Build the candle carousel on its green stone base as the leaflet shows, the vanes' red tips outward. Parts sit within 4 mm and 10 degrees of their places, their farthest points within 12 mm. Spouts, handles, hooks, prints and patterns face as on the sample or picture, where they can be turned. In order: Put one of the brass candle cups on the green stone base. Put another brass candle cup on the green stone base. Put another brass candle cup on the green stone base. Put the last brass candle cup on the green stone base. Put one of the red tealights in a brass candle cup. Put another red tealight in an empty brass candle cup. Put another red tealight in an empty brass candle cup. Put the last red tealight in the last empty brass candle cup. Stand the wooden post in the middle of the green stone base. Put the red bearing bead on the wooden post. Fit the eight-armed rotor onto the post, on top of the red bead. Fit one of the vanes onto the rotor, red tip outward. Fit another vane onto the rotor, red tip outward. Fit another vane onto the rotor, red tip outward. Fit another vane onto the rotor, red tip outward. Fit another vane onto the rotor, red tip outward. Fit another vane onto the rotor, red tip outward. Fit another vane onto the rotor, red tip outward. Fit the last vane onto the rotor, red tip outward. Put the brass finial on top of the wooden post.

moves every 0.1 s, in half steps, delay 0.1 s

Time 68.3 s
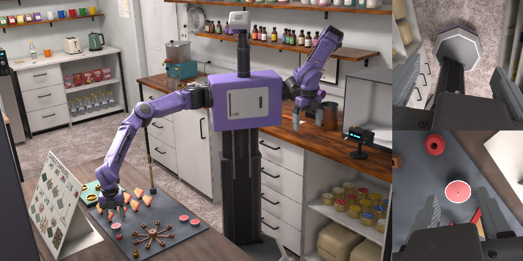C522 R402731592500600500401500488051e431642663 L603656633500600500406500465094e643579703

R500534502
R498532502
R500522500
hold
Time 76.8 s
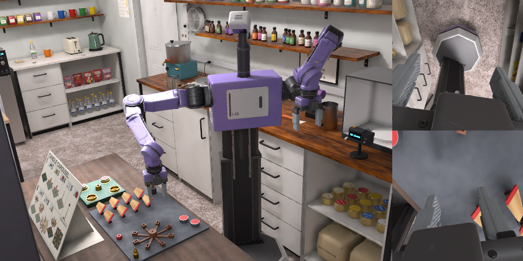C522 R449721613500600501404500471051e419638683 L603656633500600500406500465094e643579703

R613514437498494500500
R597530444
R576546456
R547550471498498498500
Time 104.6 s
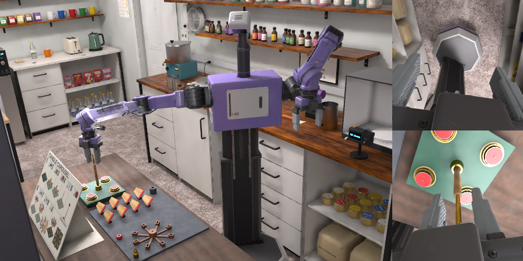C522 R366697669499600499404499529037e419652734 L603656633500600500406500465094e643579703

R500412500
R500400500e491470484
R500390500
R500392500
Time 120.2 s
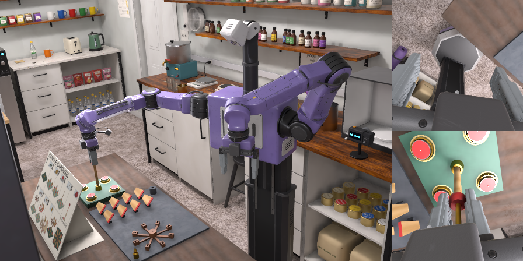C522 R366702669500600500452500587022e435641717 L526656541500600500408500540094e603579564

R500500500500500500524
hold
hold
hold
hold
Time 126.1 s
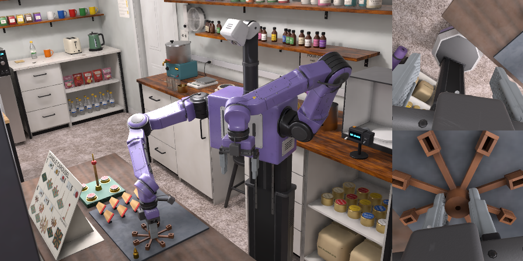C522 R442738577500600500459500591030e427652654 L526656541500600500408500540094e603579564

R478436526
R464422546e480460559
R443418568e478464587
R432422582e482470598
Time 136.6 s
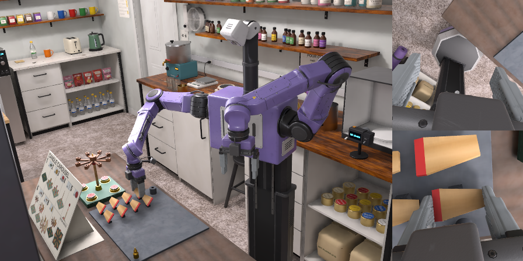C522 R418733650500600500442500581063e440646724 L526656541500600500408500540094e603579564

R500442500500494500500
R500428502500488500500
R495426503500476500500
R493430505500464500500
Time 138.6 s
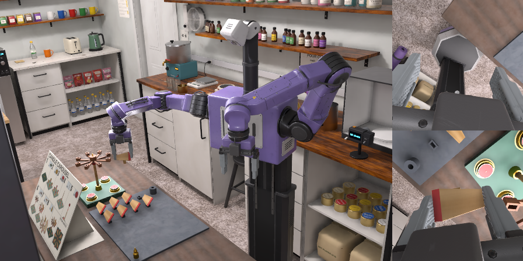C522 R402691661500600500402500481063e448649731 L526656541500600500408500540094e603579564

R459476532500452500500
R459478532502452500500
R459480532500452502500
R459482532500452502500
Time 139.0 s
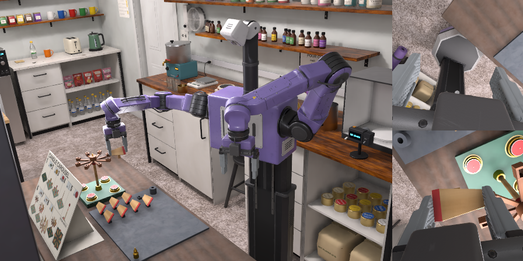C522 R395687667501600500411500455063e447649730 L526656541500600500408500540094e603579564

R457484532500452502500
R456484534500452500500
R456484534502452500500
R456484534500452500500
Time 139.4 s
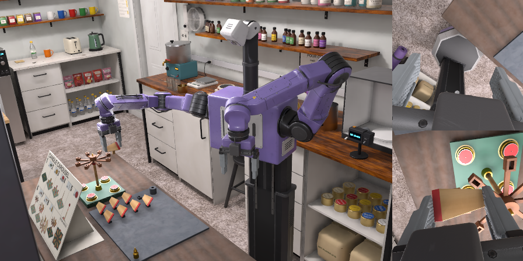C522 R388684672500600499427500432063e446649729 L526656541500600500408500540094e603579564

R456486534502452502500
R457484532500452502500
R456484534500452502500
R456484534500452500500
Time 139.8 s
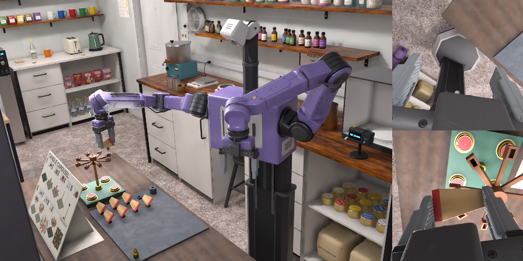C522 R381681678500600500449500414063e444649727 L526656541500600500408500540094e603579564

R456486534500452500500
R456490534502454500500
R456504534502462502500
R461520529500472502500
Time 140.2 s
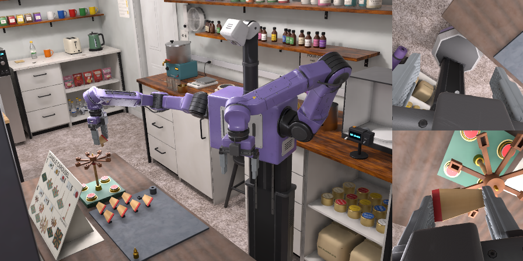C522 R374679683501600500471500404063e442648726 L526656541500600500408500540094e603579564

R474532519500484502500
R488534510
R495524503
R500512502
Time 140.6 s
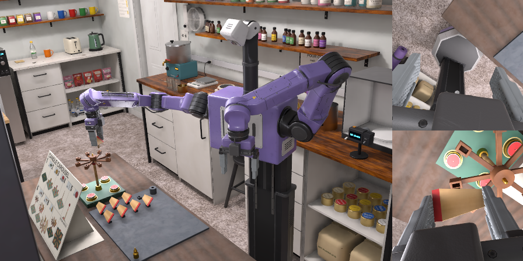C522 R369684687500600500483500401063e442648725 L525656541500600500408500540094e603579564

hold
hold
hold
R500508498
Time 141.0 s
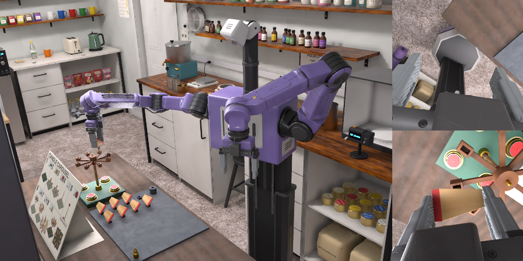C522 R369685687500600500483500401063e442648725 L526656541500600500408500540094e603579564

R498514498
R500520500
R500520500
R500520500
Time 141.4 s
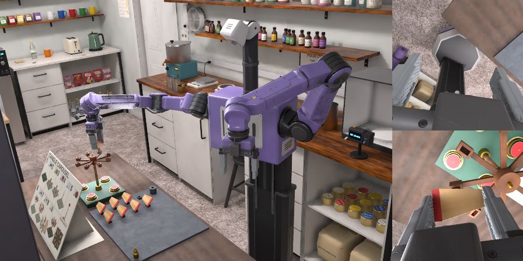C522 R369687687500600500483500401063e442649725 L526656541500600500408500540094e603579564

R500518500
R500514500
hold
hold
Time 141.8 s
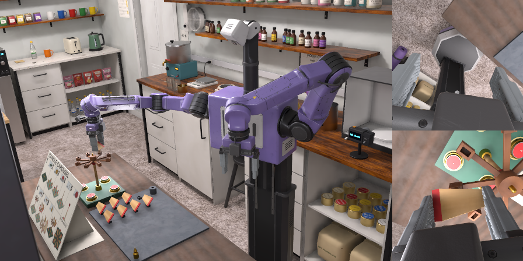C522 R369690687500600500483500401063e442649725 L526656541500600500408500540094e603579564

hold
R500514498
R500520498
R500526498
R498528498
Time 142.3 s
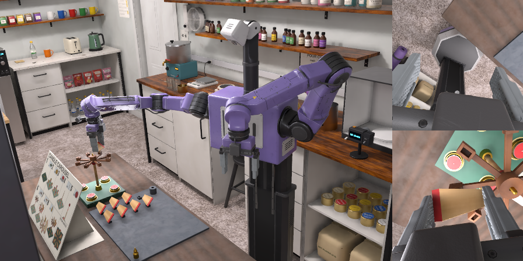C522 R369691687500600500483500401063e442649726 L526656541500600500408500540094e603579564

hold
R498524498500500498500
R496518497
R497510495
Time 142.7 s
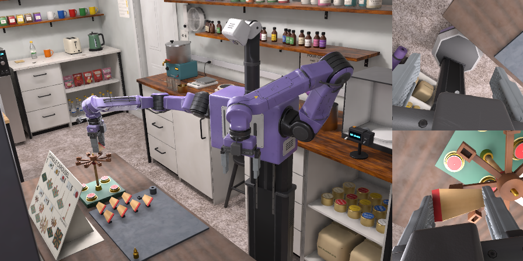C522 R370691687499600500483500401063e443649726 L527656541500600500408500540094e603579564

R497502495498500498500
R497496495
hold
R499496496
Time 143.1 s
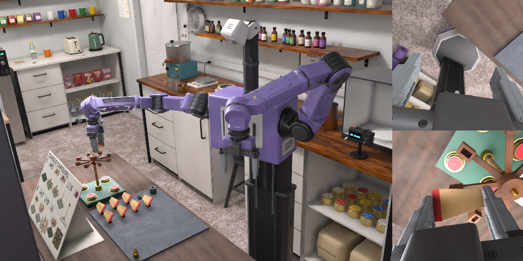C522 R369691687500600500483500401063e442649725 L526656541500600500408500540094e603579564

hold
hold
hold
hold
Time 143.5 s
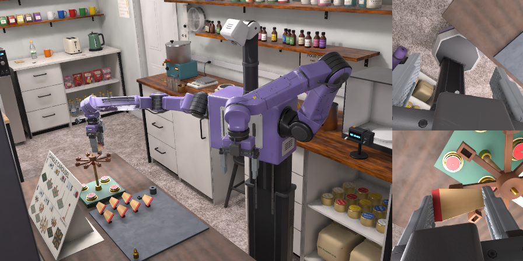C522 R369691686500600500483500401063e442649725 L526656541500600500408500540094e603579564

R500506500
R502512500
R502518500
R502522500
R500528500
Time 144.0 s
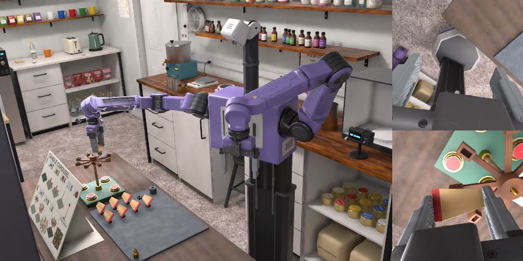C522 R370691687499600500483500401063e443649726 L526656541500600500408500540094e603579564

R498534500
hold
R495532497
R495524495
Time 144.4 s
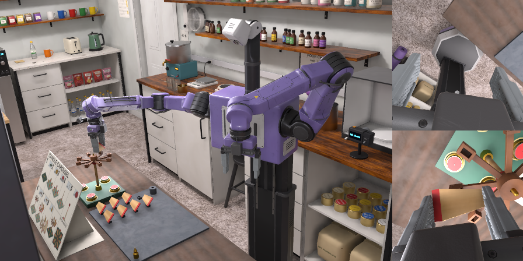C522 R370691687499600500483500401063e443649726 L527656541500600500408500540094e603579564

R493514493
R493504493
R495496493
R498496498
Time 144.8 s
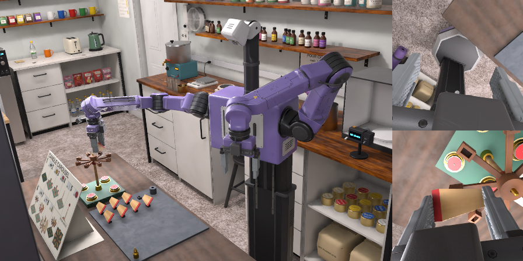C522 R369691687500600501483501401063e442649725 L526656541500600500408500540094e603579564

hold
R502498500
hold
L500500500
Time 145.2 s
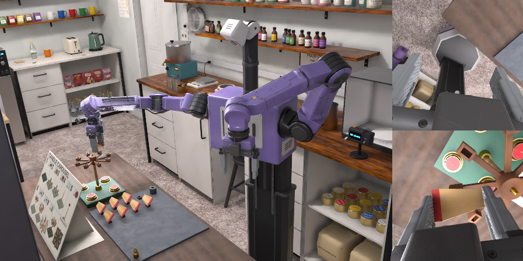C522 R369691686500600500483500401063e442649725 L526656541500600500408500540094e603579564

R500500502
hold
hold
hold
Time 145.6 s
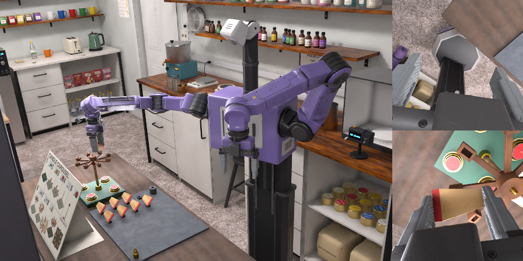C522 R369691687500600500483500401063e442649726 L525656541500600500408500540094e603579564

hold
R500500500
R500504500
R500510500
R500516500
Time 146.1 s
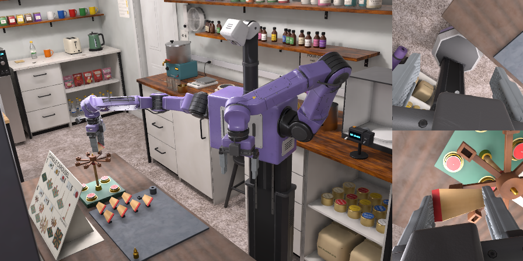C522 R369691687500600500483500401063e443649726 L525656541500600500408500540094e603579564

R500522500
R500528500
R498534500
R496536497
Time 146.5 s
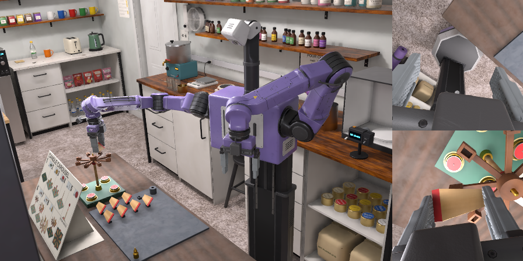C522 R370691687499600500483500401063e443649726 L526656541500600500408500540094e603579564

L492502498
R495530495
R495518495
R495508495
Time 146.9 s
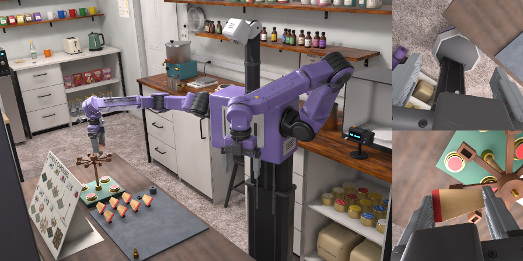C522 R370692688499600500483500402063e443649726 L527656541500600500408500540094e603579564

R495496493
R497492495 L492500498
hold
R500494500
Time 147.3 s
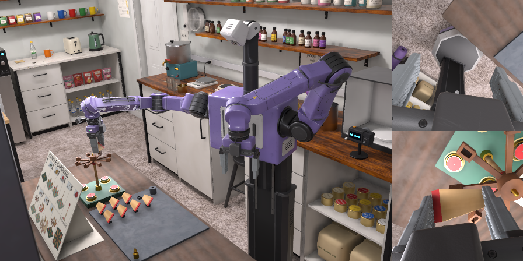C522 R369691687500600500483500401063e442649725 L526656541500600500408500540094e603579564

hold
R502498502
hold
R500500502500500500510
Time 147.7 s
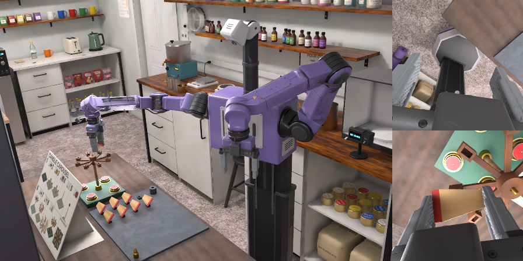C522 R369691687500600500483500401063e443649726 L526656541500600500408500540094e603579564

R500500500500500500509
R500500498
hold
hold
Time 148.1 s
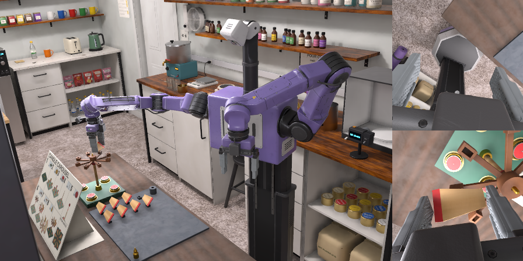C522 R369691687500600500483500401072e443649726 L526656541500600500408500540094e603579564

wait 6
R500500498
hold
hold
R500480498
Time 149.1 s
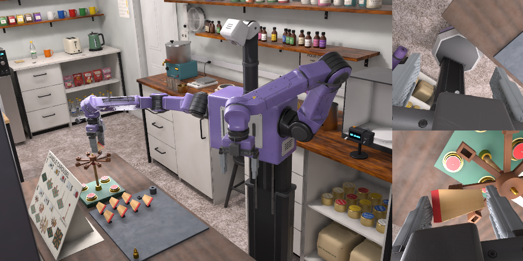C522 R369691687500600500483500401072e442649726 L526656541500600500408500540094e603579564

R500458500
R500426500
R505410495
R525426468500492500500
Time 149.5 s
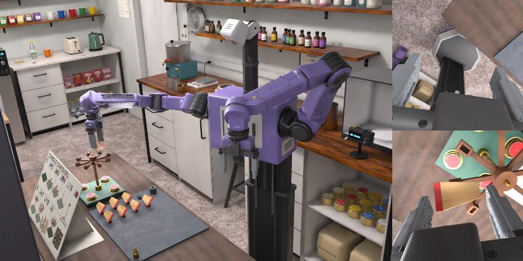C522 R369681686500600499483499401072e441647725 L525656541500600500408500540094e603579564

R549460439500482500500
R569500412500468500500
R578528399500458498500
R582544396500452498500
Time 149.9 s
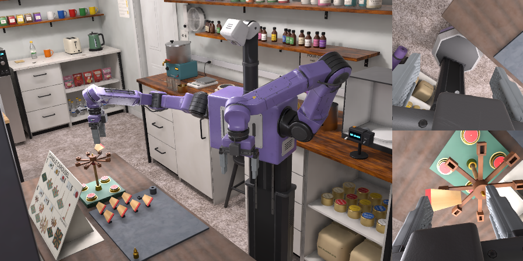C522 R377677677499600500494500400072e441647725 L526656541500600500408500540094e603579564

R585550395500450498500
R584554397500450500500
R582558398500450500500
R577566403498450500500
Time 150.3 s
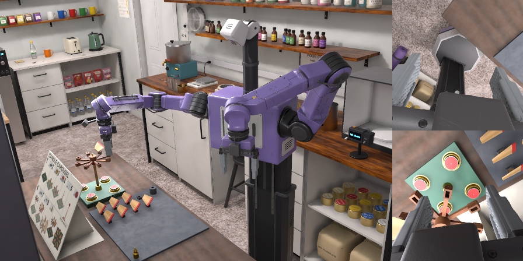C522 R390685659500600501522501403072e441647724 L526656541500600500408500540094e603579564

R571574410498452498500
R563584423498454498500
R552592437498458500500
R535602456498466500500
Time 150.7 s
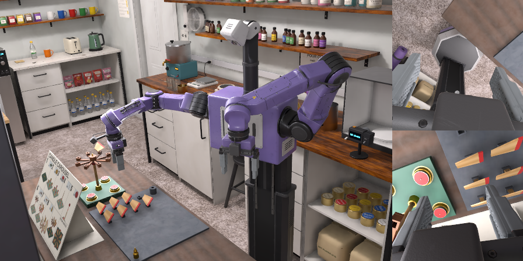C522 R402697645500600501548501412072e438645721 L526656541500600500408500540094e603579564

R519606475498478500500
R508604489
R503594496 L500500500
R500578500
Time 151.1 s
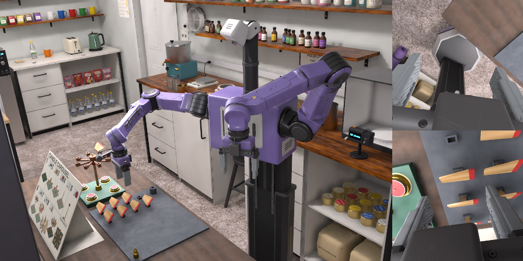C522 R405716640501600501558500419072e435643716 L526656541500600500408500540094e603579564

R500558500
R500534502
hold
hold
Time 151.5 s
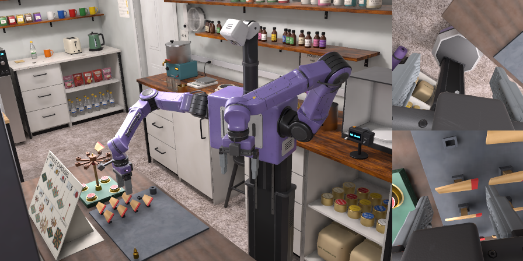C522 R405723640500600500558500419072e434642715 L526656541500600500408500540094e603579564

hold
hold
R500512500
R500526498
R500540500502498500500
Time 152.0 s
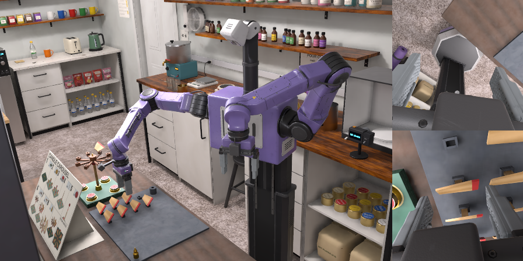C522 R405724640500600500558500419072e434642715 L526656541500600500408500540094e603579564

R500544498
R500540500
R500534500
R500520500
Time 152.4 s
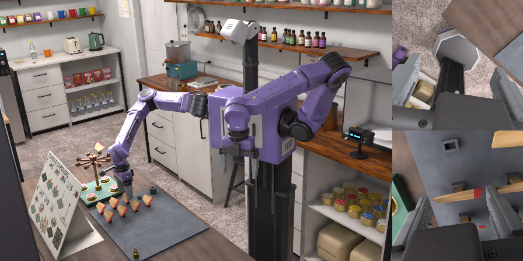C522 R405731640500600501559500419072e432641711 L526656541500600500408500540094e603579564

hold
hold
hold
R500500500498500502480
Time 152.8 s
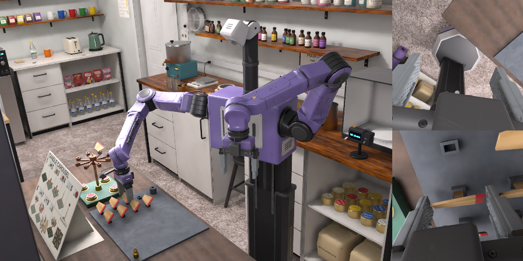C522 R405733640500600501559500419072e431641711 L526656541500600500408500540094e603579564

hold
hold
R500500500500500500500
hold
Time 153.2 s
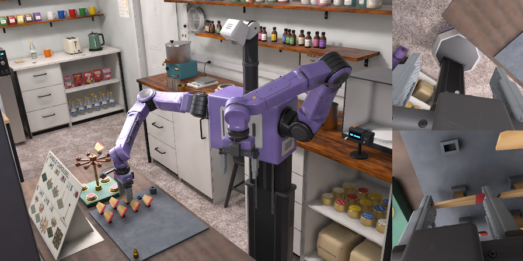C522 R405733640500600500559500419063e432641711 L526656541500600500408500540094e603579564

hold
R500484498
R500466500500502500500
R500440500500506500500
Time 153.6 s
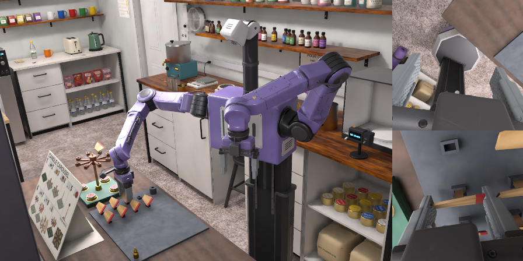C522 R405731640500600500559500419063e432641712 L526656541500600500408500540094e603579564

R498426502500514500500
R495424503500526500500
R495432505500538498500
R493442507500546498500
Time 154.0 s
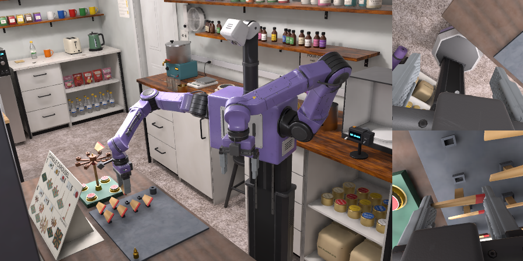C522 R404719641500600500548500412063e435643716 L526656541500600500408500540094e603579564

R493448507500548498500
R491452506500550500500
R490452508500550500500
R487452512500550500500
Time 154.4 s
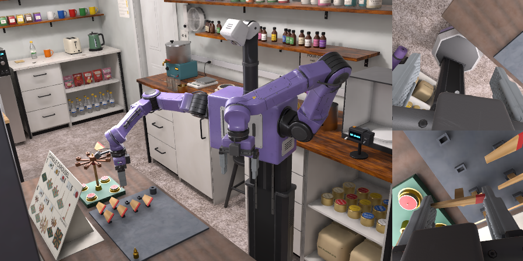C522 R403711642500600499521499402063e436644719 L526656541500600500408500540094e603579564

R487454514500548500500
R485456513500548500500
R485456515500550498500
R483456515500550498500
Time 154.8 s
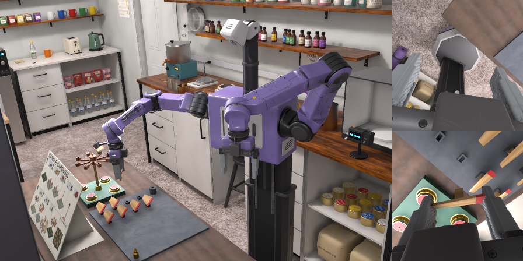C522 R400703644500600499493499400063e437645720 L526656541500600500408500540094e603579564

R480458518500550498500
R478460518500550500500
R478460520500550500500
R475462521500548500500
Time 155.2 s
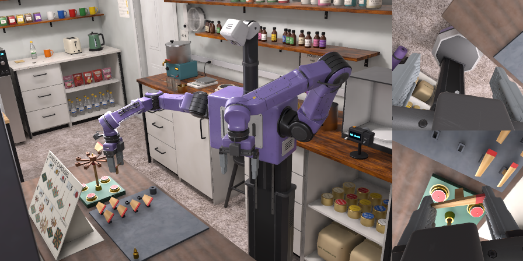C522 R397696647500600499464499407063e438645721 L526656541500600500408500540094e603579564

R475462521500548500500
R473466523500548498500
R473466523500550498500
R472468525500550498500
